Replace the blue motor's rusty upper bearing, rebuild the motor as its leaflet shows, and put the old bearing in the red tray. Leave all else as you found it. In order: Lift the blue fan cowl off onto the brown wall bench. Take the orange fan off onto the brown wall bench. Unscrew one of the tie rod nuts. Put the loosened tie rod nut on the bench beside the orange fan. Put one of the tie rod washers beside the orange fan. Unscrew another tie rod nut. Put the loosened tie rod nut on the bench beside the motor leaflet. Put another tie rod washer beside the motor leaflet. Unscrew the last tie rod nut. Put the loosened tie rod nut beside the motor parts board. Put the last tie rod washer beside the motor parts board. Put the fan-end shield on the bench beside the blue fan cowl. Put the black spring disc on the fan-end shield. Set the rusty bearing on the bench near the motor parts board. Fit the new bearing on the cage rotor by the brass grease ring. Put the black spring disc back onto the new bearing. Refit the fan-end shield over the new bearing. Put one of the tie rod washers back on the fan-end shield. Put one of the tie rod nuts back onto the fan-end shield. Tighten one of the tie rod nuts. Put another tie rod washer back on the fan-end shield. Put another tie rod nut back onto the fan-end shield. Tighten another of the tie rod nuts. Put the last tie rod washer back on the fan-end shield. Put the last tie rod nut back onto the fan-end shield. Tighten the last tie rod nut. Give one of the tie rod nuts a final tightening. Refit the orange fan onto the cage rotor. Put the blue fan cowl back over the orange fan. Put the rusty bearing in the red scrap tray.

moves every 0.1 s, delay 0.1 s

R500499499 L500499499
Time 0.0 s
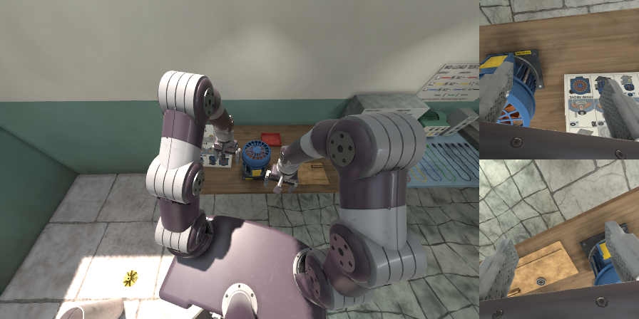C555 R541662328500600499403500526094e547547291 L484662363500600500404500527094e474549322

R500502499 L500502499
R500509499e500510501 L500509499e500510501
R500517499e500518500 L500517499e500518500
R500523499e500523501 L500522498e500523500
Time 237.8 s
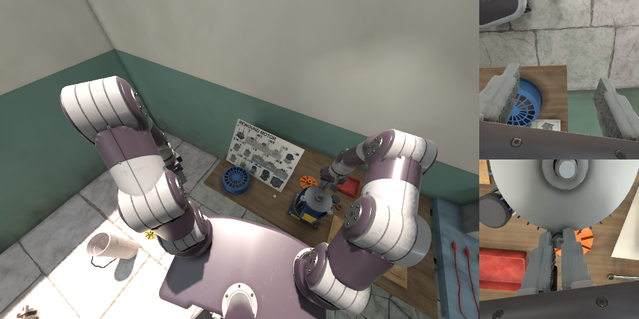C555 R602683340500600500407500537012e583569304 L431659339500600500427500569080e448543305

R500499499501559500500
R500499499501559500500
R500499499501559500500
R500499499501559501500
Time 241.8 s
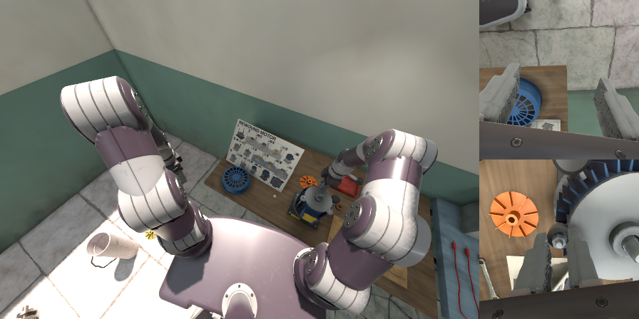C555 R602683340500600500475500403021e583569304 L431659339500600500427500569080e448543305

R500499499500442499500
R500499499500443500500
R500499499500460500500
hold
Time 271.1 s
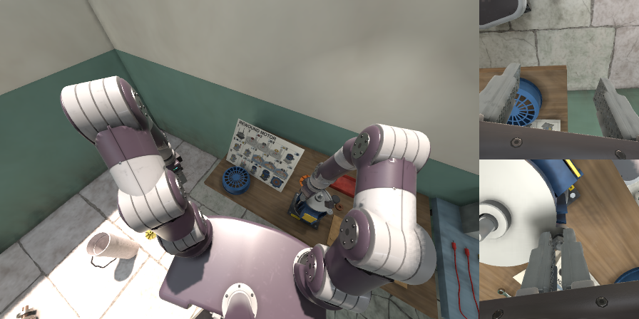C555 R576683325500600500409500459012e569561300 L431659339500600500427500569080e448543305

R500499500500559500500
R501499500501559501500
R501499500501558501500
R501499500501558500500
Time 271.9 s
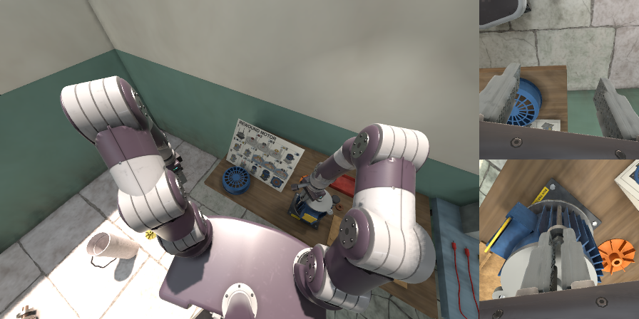C555 R575683325500600500476500597012e569561300 L431659339500600500427500569080e448543305

R502499499501558500500
R502499499501558500500
R502499499501559500500
R502499499501559500500
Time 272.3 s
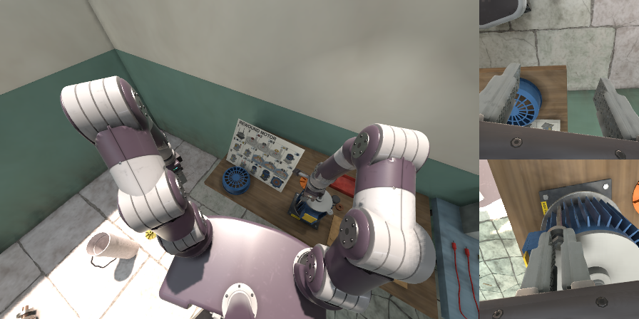C555 R575683325500600500558500581012e569561300 L431659339500600500427500569080e448543305

R501499498501544500500
R501499498500520500500
hold
hold
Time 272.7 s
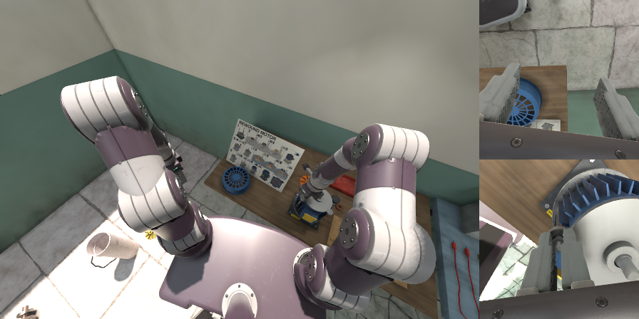C555 R575683325500600500591500542012e569561300 L431659339500600500427500569080e448543305

R501499498500499500514
R501499498500499500509
hold
hold
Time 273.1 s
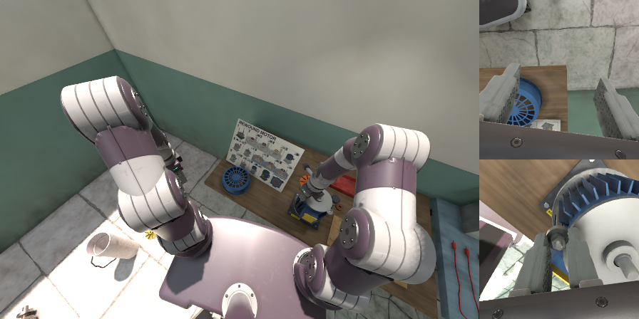C555 R576683325500600500591500543021e569561300 L431659339500600500427500569080e448543305

R500500499500495500500
R500500499500474500500
R500499499500452499500
R500499499500442499500
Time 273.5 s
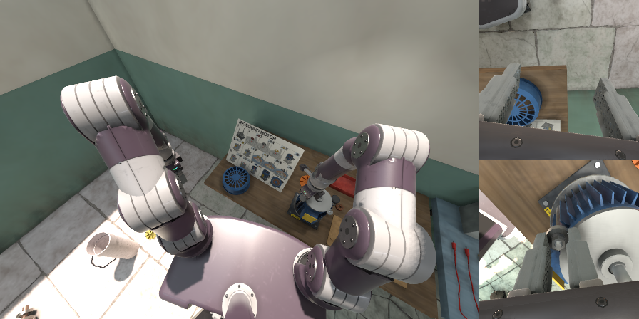C555 R576683325500600500577500564021e569561300 L431659339500600500427500569080e448543305

R500499499500441500500
R501499498500442500500
R501500498500442500500
R500500499500441500500
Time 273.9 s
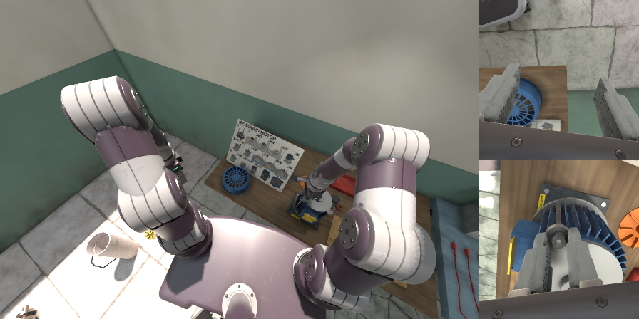C555 R576683325500600500500500600021e569561300 L431659339500600500427500569080e448543305

R500499499500441500500
R500499499500442500500
R500499499500441499500
R500499499500441499500
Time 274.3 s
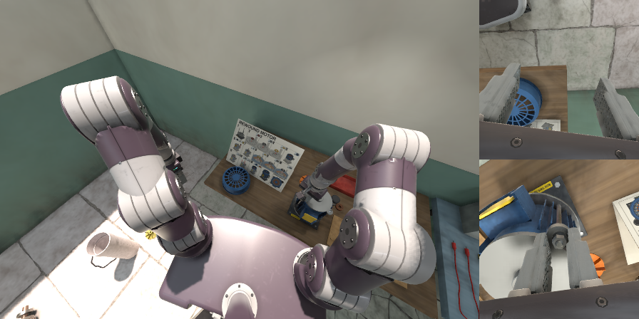C555 R576683325500600500424500565021e569561300 L431659339500600500427500569080e448543305

R500499499500441500500
R500500499500442500500
R501500499500441499500
R500499498500441499500
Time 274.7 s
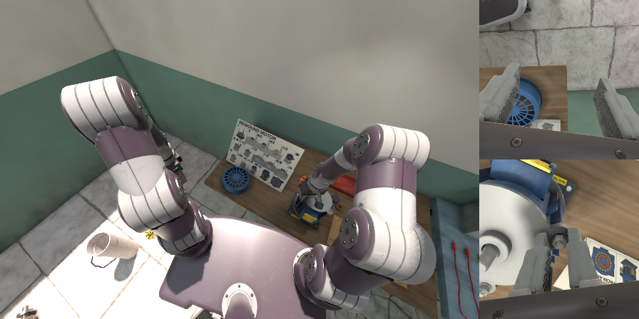C555 R575683325500600500401500483021e569561300 L431659339500600500427500569080e448543305

R500499499500441500500
R500499499500441500500
R501499499500441499500
R500499499500441499500
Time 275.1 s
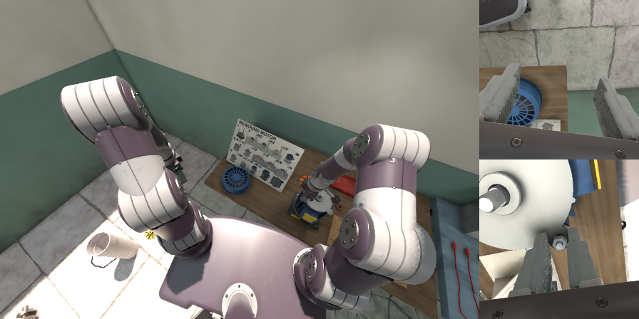C555 R576683325500600500450500413021e569561300 L431659339500600500427500569080e448543305

R500499499500442500500
R500500499500442500500
R501500499501442500500
R500499499501441500500
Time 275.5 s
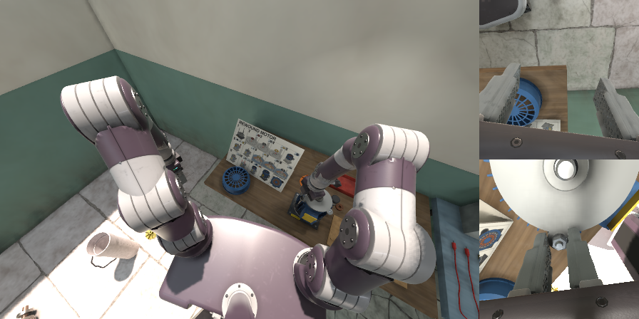C555 R575683325500600500534500406021e569561300 L431659339500600500427500569080e448543305

R500499499500446499500
R500499499500468499500
hold
hold
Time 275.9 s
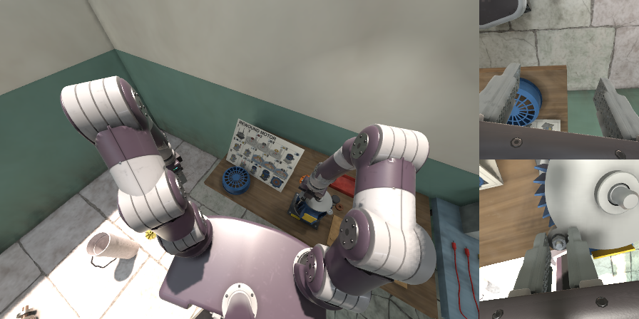C555 R575683325500600500582500443021e568561300 L431659339500600500427500569080e448543305

R501499499500500500479
hold
hold
hold
hold
